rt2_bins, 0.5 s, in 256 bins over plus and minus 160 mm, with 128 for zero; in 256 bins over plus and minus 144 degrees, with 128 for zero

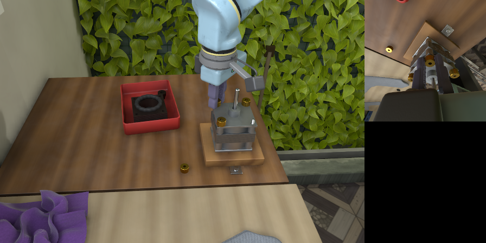R 519 -286 105, 0 1 -100, -67 -74 0, 16. Camera 618 215 463, -5 -77 -63, -100 6 1

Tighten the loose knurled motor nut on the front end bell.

0 130 121 128 128 128 72 255
